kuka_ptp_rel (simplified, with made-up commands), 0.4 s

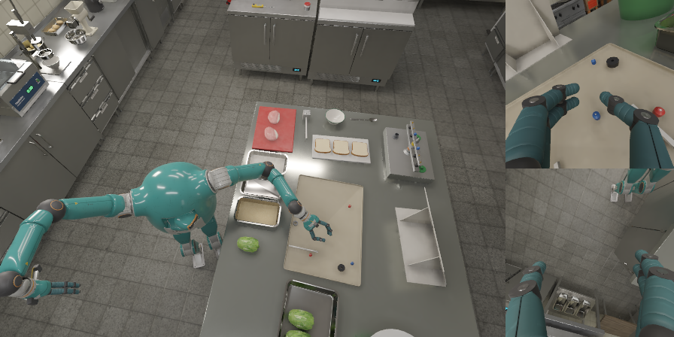R joints -3 147 14 63 -36 106 85, 385 -456 444, 0 0 -100, 0 100 0, 126, tips 0 -75 146, 12 74 147, -12 74 147. L joints -15 57 32 107 -153 51 -68, 394 703 91, 68 53 -50, 43 -85 -31, 29, tips 0 23 145, 12 -23 146, -12 -23 147. Torso joints 470. Base. Camera 750 228 1540, -52 13 -85, 29 96 -3

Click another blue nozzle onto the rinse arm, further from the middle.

L: PTP_REL {A1 -0.21, A2 8.99, A3 -0.16, A4 -4.01, A5 14.67, A6 7.18, A7 -3.62}
L: GRIP(26.2)
L: SET_thumb({thumb_x 0.0, thumb_y -0.7, thumb_z 0.0})
L: SET_index({index_x 0.0, index_y 1.1, index_z 0.0})
L: SET_middle({middle_x 0.0, middle_y 2.8, middle_z -0.5})
